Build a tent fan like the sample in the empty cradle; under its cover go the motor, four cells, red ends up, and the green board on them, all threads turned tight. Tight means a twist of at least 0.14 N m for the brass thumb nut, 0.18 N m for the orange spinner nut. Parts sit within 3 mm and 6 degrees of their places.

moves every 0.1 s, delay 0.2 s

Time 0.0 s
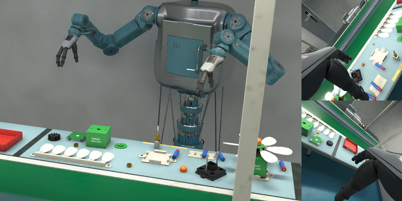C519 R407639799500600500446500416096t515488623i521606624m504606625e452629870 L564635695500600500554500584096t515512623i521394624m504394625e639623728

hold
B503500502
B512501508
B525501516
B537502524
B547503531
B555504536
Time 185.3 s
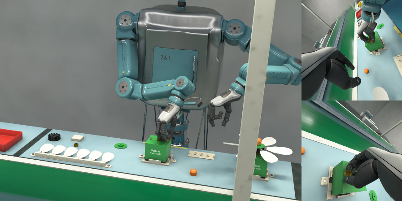C519 R525681672501600500430500429014t514531624i524561625m506560624e480649729 L572656651500600499597500524016t515475624i516432625m507456574e654613697

R500500500500444500500e442487493
R500500500501444500500
R500500501501444500500t499502499
R501500501501444499500e455468485
R500499501500448499500
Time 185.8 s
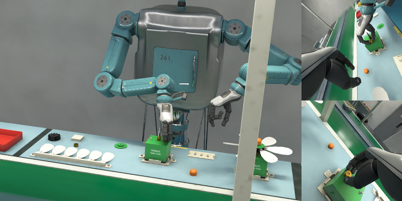C519 R525681672499600501517501401017t514530624i524563625m506561624e453642726 L572656651500600499597500524016t515475624i516432625m507456574e654613697

R499498499500467499500
R500499499500487499500
R501500500500497499500
Rt501501500
hold
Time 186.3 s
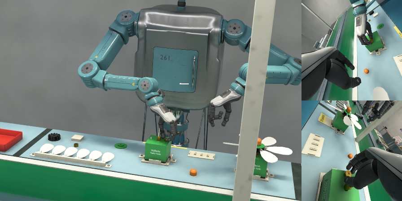C519 R525681672500600500569500428016t513531623i524563625m506562624e443632722 L572656651500600499597500524016t515475624i516432625m507456574e654613697

Rt502497501i499497501m500499501
R500501500t502502500i499500500m500501500
R500502501501512500500t502508498i499498499m500498499
R500502501501533500500t502517496i499494498m500494498
R501501500500549500500t502516495i499493498m500493498
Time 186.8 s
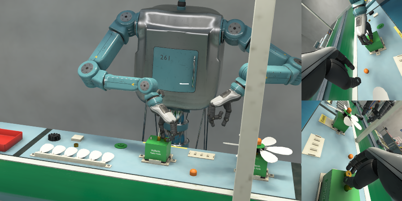C519 R525682672500600500565500424015t515532623i523562625m506561624e444633723 L572656651500600499597500524016t515475624i516432625m507456574e654613697

R501500499499555500500e542530514
R500500499499557500500i499493498m499494498
R500500499499557500500
R500500499500557501500e559513505
R500500499500556501500t503515495
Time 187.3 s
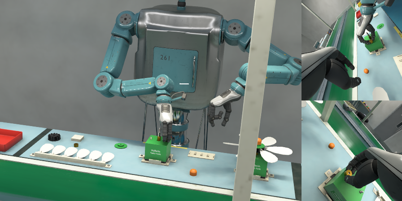C519 R525682672501600500477501403011t514533623i524560624m506559624e466647729 L572656651500600499597500524016t515475624i516432625m507456574e654613697

R500500500499544501500
R499500500499523501500
hold
hold
hold
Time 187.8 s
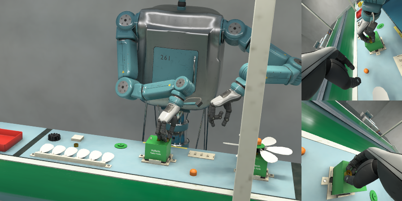C519 R525682672501600500426500433011t514533623i524560625m506559624e484649729 L572656651500600499597500524016t515475624i516432625m507456574e654613697

R499499499t502511497i499495499m500496499
R499498499500496500500t501504499i500498499m500499499
R500499499500477500500t500499500i500501500m500501500e475499496
R500499499500457500500t500499500
R499499500500447500500t500499500i500502500m500502500e443492494
R500500500501444500500i500501500
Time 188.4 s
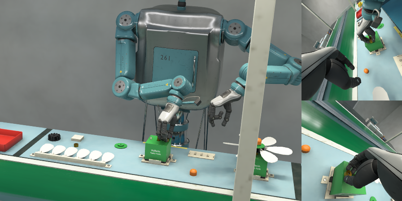C519 R525681672500600500450500414014t515531624i524561625m506560624e475649729 L572656651500600499597500524016t515475624i516432625m507456574e654613697

R501500500501444500500
R501500500500444499500t499501499e449474489
R500499501500443499500
R500499501501447499500
R500499500500467499500
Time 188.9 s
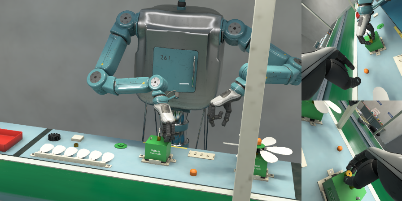C519 R525682672499600500545500411016t515531623i524562625m506561624e448638725 L572656651500600499597500524016t515475624i516432625m507456574e654613697

R500499499500487499500
Rt500501500
hold
hold
Rt501498501i500500501m501501501
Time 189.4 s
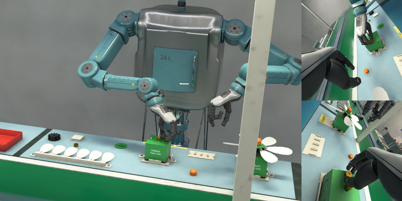C519 R525681672500600500570500428016t514531623i524562625m506561624e443632722 L572656651500600499597500524016t515475624i516432625m507456574e654613697

R500501500500504500500t501502500i499500500m501500500
R500502500500523500500t502509498i499496499m500497499
R500501500500542500500t502516495i499492497m499493497
R501499500500553500500t502516496m499493498e537530515
R501499499499556500500
R500499499499557500500t503514496i499493498
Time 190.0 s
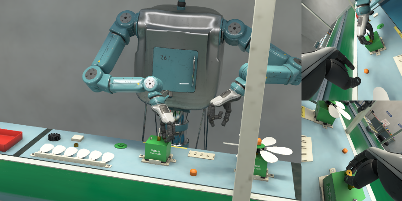C519 R525682672500600501527501404012t514533623i524560624m506560624e452641727 L572656651500600499597500524016t515475624i516432625m507456574e654613697

R500499499499557500500t503515495e557517506
R500499499499556501500
R500499499499552501500t503516495i498492498m500494498
R500500500500534501500
R500500500500514501500
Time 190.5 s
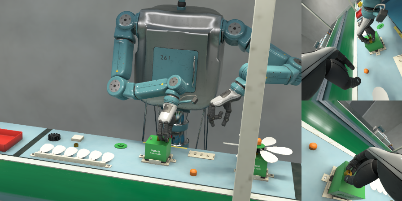C519 R525682672501600500435501424011t514533623i524560625m506559624e480649729 L572656651500600499597500524016t515475624i516432625m507456574e654613697

hold
Rt503514496m500495498
Rt503513496i499493498m500496498
Rt502507498i500496499m500498499
R500499499t500501500i499500500m500499500
R500498499500487500500t500499500i500501500m500501500
R500498499500466500500t500499500i500502500m500502500e463498496
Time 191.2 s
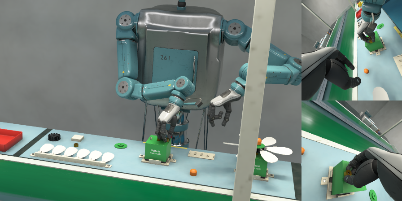C519 R525682672500600500426500433012t514532624i524560625m506558624e484649729 L572656651500600499597500524016t515475624i516432625m507456574e654613697

R500499499500451500500t500499500i500502500m500502500
R500500500500446500500i500502500m500502500e441489494
R500501501500444499500t500500499
R500500500501444499500
R500500500501444500500
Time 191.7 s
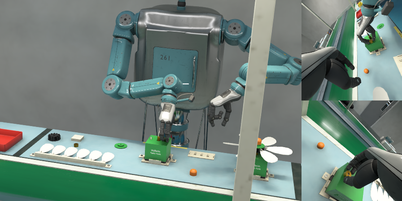C519 R525681672500600500487500401017t514530624i523563625m506561625e460645728 L572656651500600499597500524016t515475624i516432625m507456574e654613697

R501500500501444500500m500502500e460466481
R500499500500457499500t500500501i500501500
R499498499500478498500
Rt500500501
hold
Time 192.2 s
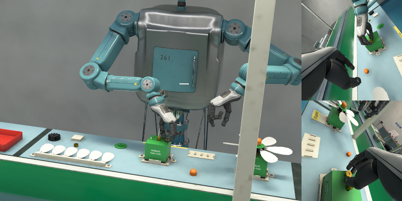C519 R525681672500600500568500427019t514530624i523564625m506563625e443632722 L572656651500600499597500524016t515475624i516432625m507456574e654613697

hold
R500502500t501503500i500498500m501499501
R500502500500505500500t501503499i500499500m501500500
R501502501500523501500t501509498i500496499m500497499
R501501500500542501500t502514496i499494498m500495498
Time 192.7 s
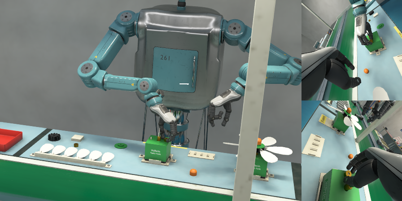C519 R525682672500600500568500427017t515531624i523563625m506563625e443633722 L572656651500600499597500524016t515475624i516432625m507456574e654613697

R501500500500553500500t502517494i499493497m500493497e537530515
R500499499499556500500i499494498
R500499498499557500500t503515495i499493498m500494497
R500499499499557500500e557517507
R500499499499557500500m499494498e557508502
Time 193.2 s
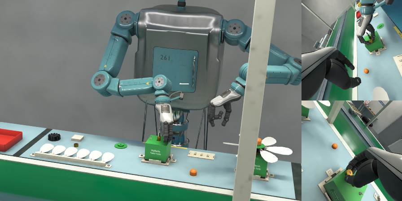C519 R525682672501600501487501401011t514535623i524561624m507561624e463646728 L572656651500600499597500524016t515475624i516432625m507456574e654613697

R499499499499553501500i499494498
R499499500500534501500e539502506
hold
hold
hold
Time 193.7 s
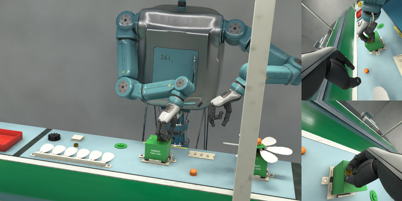C519 R525682672501600500426501433010t514535623i524560624m506560624e485649730 L572656651500600499597500524016t515475624i516432625m507456574e654613697

hold
R499499499t502508498i499497499m500498499
R499498499500496500500t500499500i500500501m500499500
R500498498500477500500i500501500m500501500e471496491
R500499499500457500500t500499500i500502500m500502500
R499500500500446500500e440490491
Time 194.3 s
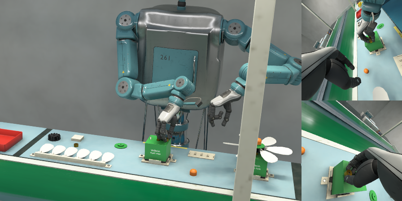C519 R525681672500600500434500425014t514532624i524561625m506560624e480649729 L572656651500600499597500524016t515475624i516432625m507456574e654613697

R500500500500443500500i500501500
R501500500500443500500
R501500501501443499500t499502499
R500499501501443499500
R500498500500447499500
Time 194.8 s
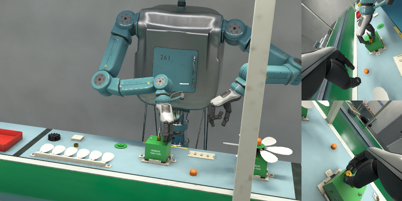C519 R526682672499600501526501403016t515531624i524563625m506562624e452641726 L572656651500600499597500524016t515475624i516432625m507456574e654613697

R500498500500466499500t500502499
R500499500t500502499
R501500501500497499500
Rt500503499
R500500500
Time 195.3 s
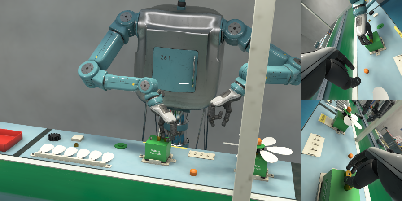C519 R525681672500600500569500428016t514531623i524563625m506562624e443632722 L572656651500600499597500524016t515475624i516432625m507456574e654613697

Rt501498501i500500501m501501501
R501501500t502502500i500499500m501500500
R501501500500512500500t502508498i499496499m500497499
R500502500500533500500t502516496i499493498m500494498
R500500500500549500500t502515496i499494498m500494498
R500500500500556500500t503515496i499493498m500494498e542530515
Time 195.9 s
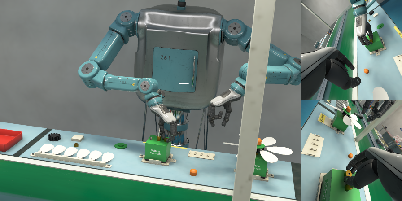C519 R525682672500600500560500420013t515533623i524561625m506561624e446636724 L572656651500600499597500524016t515475624i516432625m507456574e654613697

R500500499499557500500
R500500499499556500500i498492498m499493498
R500500499499556500500t503515495e558513505
R500500499500557501500i499493498
R499500500500545501500
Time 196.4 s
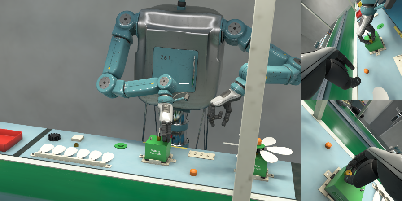C519 R525682672501600500468501405011t515534624i524560625m506559624e472648729 L572656651500600499597500524016t515475624i516432625m507456574e654613697

R499500500500523501500t502514496i499494498m500496498
Rt502513496i499495498
Rt502512496m500497498
Rt502511497
Rt501508498i499497499m500498499
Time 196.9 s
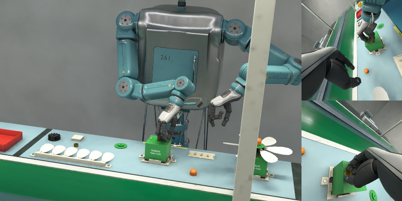C519 R525682672500600500426500433011t515533624i524560625m506559624e484649729 L572656651500600499597500524016t515475624i516432625m507456574e654613697

R499499500t500503499i500499500m500499500
R499499500500496500500t500499500i500501500m500501500
R499499499500477500500t500499500i500501500m500501500e474499496
R500499499500457500500t500499500i500502500m500502500
R500500500500447500500t500499500i500502500m500502500e443492494
R500500500500445500500
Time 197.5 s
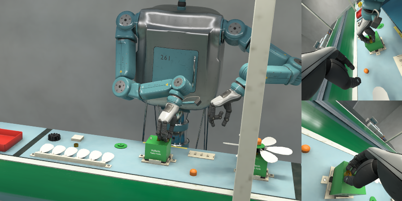C519 R525681672500600500450500414015t515530624i524561625m506560624e475648729 L572656651500600499597500524016t515475624i516432625m507456574e654613697

R500500500500444499500
R501500501501443499500e448474489
R501499501501444500500
R500499500500448499500
R500499500500467498500
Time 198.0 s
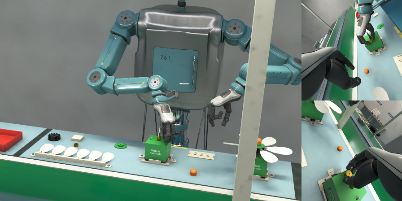C519 R525682672499600500545501411017t515530624i524563625m506562624e448638725 L572656651500600499597500524016t515475624i516432625m507456574e654613697

R500499499500487499500i500501500m500501500
Rm500502501
R500500500t500499500i500501500
hold
Rt500501500i500499500m501500500
R500501500t501505499i499499500m500498499
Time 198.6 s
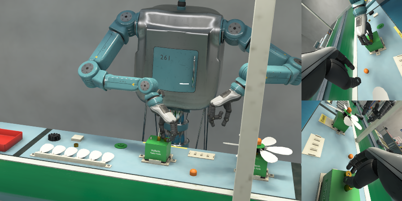C519 R525681672500600500569500428019t515529624i524564625m506564625e443632722 L572656651500600499597500524016t515475624i516432625m507456574e654613697

R500502500501512500500t500502500i500499500m500498500
R500502500501533500500m500499500
R500500500500549500500t501508498i500497499m500497499e530530516
R500499500499555500500t502515495i499494498m500495497
R500499500499556500500t502517494i499493498m500494497
R501499499499557500500m500494498e556519507
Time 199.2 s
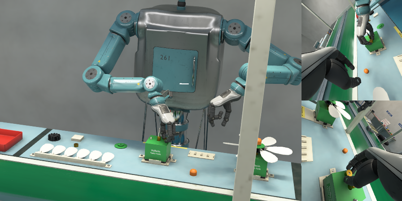C519 R525682672500600501527501404014t515532624i524562625m506561624e454643727 L572656651500600499597500524016t515475624i516432625m507456574e654613697

R500499499499557501500i498494498
R500499499499556501500t503514496i498494498
R500499500500544501500
R499499500500522501500
hold
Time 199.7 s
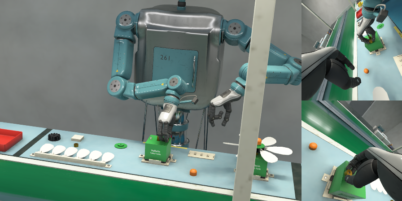C519 R525682672501600500434501425011t514534623i524561624m506560624e482649729 L572656651500600499597500524016t515475624i516432625m507456574e654613697

Rt503512496m500496498
R500500500500500500500t503514495m500495498
hold
Rt502511497i499495499m500496499
R499499499t501504499i500498499m500499499
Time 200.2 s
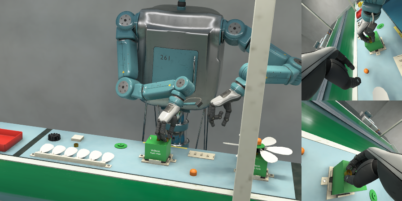C519 R525682672500600500425500433011t514534623i524561624m506560624e484649729 L572656651500600499597500524016t515475624i516432625m507456574e654613697

R499498499500495500500t500499500i500501500m500501500
R500498499500477500500t500499500e473499495
R500499499500457500500t500499500i500502500m500502500
R500500499500446500500
R500500500500443500500t500501499i500499500e440486494
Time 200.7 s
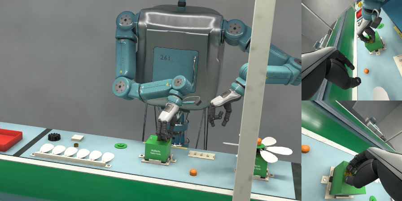C519 R525681672500600500449500414016t514530624i524562624m506561624e475649728 L572656651500600499597500524016t515475624i516432625m507456574e654613697

R501500501500443500500t500502499i500499500
R500500501501443499500
R500500501501443499500e454468484
R500499500500447499500
R500499500500467499500t499502500
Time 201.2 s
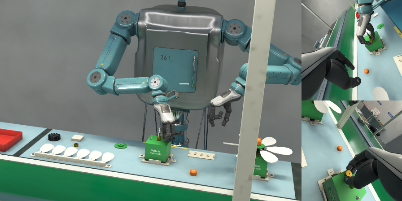C519 R525682672499600500545501411016t515531624i524562624m506562624e448638725 L572656651500600499597500524016t515475624i516432625m507456574e654613697

R500498500500487499500
hold
Rt500502499
hold
R500501500t501499500i500501501m500501501
R501502500t502505499i499500500m500499500
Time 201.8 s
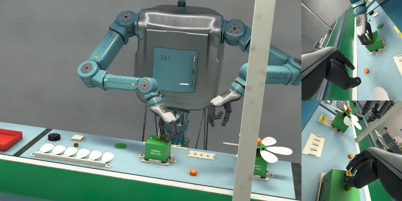C519 R525681672500600500569500428015t514532623i524562624m506562624e443632722 L572656651500600499597500524016t515475624i516432625m507456574e654613697

R501502500501512500500t502512497i499496499m500496499
R500501500501533500500t502517495i499493498m500493497
R500500500500549500500
R501500499499555500500i499494498e542530515
R501500499499556500500t503515495m499494498
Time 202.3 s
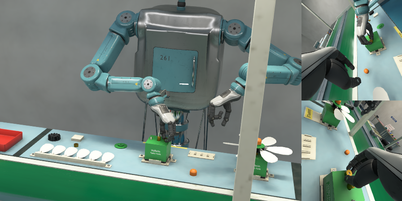C519 R525682672501600501527501404011t514534623i524561625m507560624e450640726 L572656651500600499597500524016t515475624i516432625m507456574e654613697

R500500499499557500500i499494498
R499500499499557501500e558513506
R499500499500556501500
R499500499500544501500
R499500500500523501500
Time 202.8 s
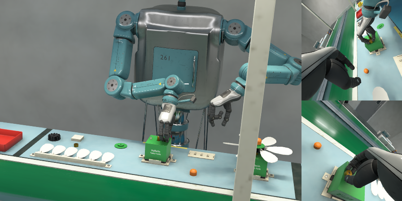C519 R525682672501600500441501419010t514534623i524560624m506559624e478649729 L572656651500600499597500524016t515475624i516432625m507456574e654613697

hold
hold
hold
Rt502512497i499495499m500497499
R499499499500496500500t501504499i500498500m500499500
R499499499500477500500t500499500i500501500m500501500e473499495
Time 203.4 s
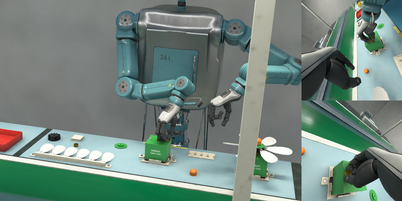C519 R525682672500600500426500433010t515534623i524561624m506559624e484649729 L572656651500600499597500524016t515475624i516432625m507456574e654613697

R499499499500457500500t500499500m500501500
R499499499500446500500t500499500i500502500m500502500e442492494
R500500500500444500500i500501500
R500500501500443500500t499502499e443479491
R500500501500443499500
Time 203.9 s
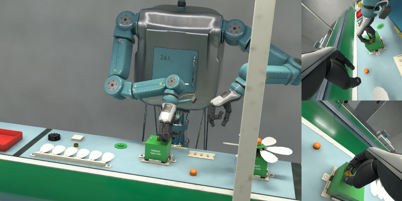C519 R525681672500600500477500403016t516530624i524562625m506561624e463646727 L572656651500600499597500524016t515475624i516432625m507456574e654613697

R500500501501443499500t499502499
R500499501501447499500t499502499
R500498500500466499500
hold
hold
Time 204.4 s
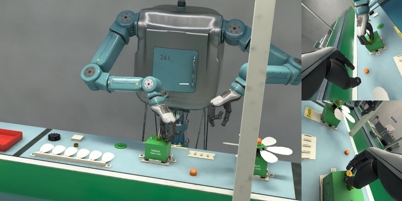C519 R525682672499600500565501424015t515531623i524562625m506562624e443632722 L572656651500600499597500524016t515475624i516432625m507456574e654613697

Rt499502500
hold
Rt501498501i500500501m501501501
R500501500t502502500i499500500m501500500
R500502500500512500500t502509498i499497499m500497499e504506504
R500502500500533500500t502516495i499493498m500493497
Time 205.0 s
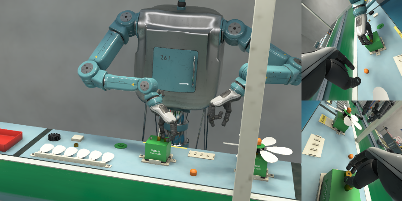C519 R525681672500600500569500428016t514531624i524562625m506562625e443632722 L572656651500600499597500524016t515475624i516432625m507456574e654613697

R501500500500549500500t502515495
R501500499500555500500t503515495i499493498m500494498
R501500499499556500500i499493498e550526511
R500500499499556501500m499494498
R500500499499556501500
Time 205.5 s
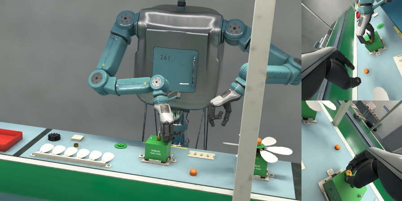C519 R525682672501600501497501400011t514533623i523560625m507559624e459645728 L572656651500600499597500524016t515475624i516432625m507456574e654613697

R500500499500556501500t504516495e559507503
R500500500500545501500
R499500500499523501500e526501504
R499500500499507500500
hold
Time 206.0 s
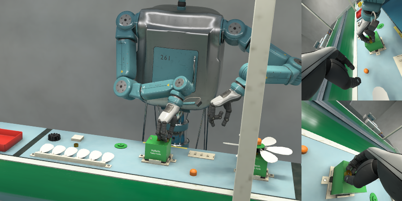C519 R525682672500600500427500432011t514533623i524560625m506559624e484649729 L572656651500600499597500524016t515475624i516432625m507456574e654613697

hold
R500499499t502512496i499495498m500497498
R500498499500496501500t501504499i500498500m500499500
R500499499500477501500t500499500i500501500m500501500e474498493
R500499499500457500500t500499500i500501500m500501500
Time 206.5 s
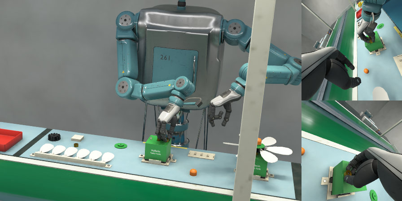C519 R525682672500600500427500431012t515533624i524561625m506559624e484649729 L572656651500600499597500524016t515475624i516432625m507456574e654613697

R499499499500447500500t500498500i500502500m500502500
R500500500501444500500e441485493
R500500500501444500500i500501500
R500500500501444499500
R500500501501444499500t499501500e455468485
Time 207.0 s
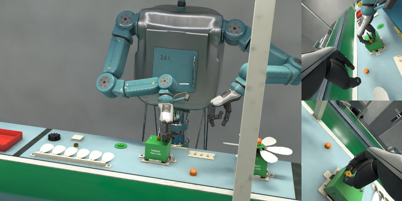C519 R525681672499600500507500400017t515530624i524563625m506561624e457643727 L572656651500600499597500524016t515475624i516432625m507456574e654613697

R500499501500448499500
R500499500500467499500t500501500m500501500
R500499499500487499500
hold
R500500500
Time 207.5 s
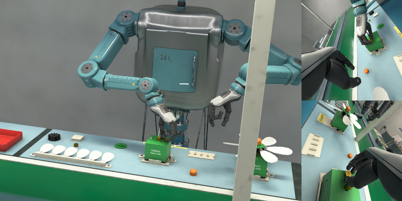C519 R525681672500600500569500428017t514530624i524563625m506562624e443631721 L572656651500600499597500524016t515475624i516432625m507456574e654613697

hold
R500501500t501500500i500501500m501501501
R500502500t501505499i500498500m500499500
R500502501501512500500t501511498i499495499m500496499
R500502501501533500500t502517495i499492498m500493497
R501500500500549500500t502516495
R501500499499555500500t503516495i499492498m500493498e542530514
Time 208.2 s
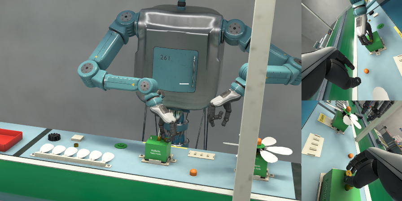C519 R525682672500600501553501415012t514534624i523561625m506561624e446636724 L572656651500600499597500524016t515475624i516432625m507456574e654613697

R501500499499556500500
R500500499499557500500
R500500499499557501500m499495498e559514506
R500500499500556501500t504514495i499494498m499496498
R500500499500544501500t504513496i499495498
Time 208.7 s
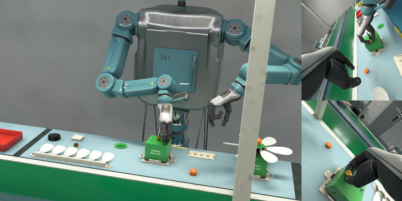C519 R525682672501600500458501409011t514533624i524560625m506559624e471648729 L572656651500600499597500524016t515475624i516432625m507456574e654613697

R500500500500523501500t503512496m500497498
hold
Rt503513496
R499500499499501500500t503515495i499493498m500495498
Rt503516495
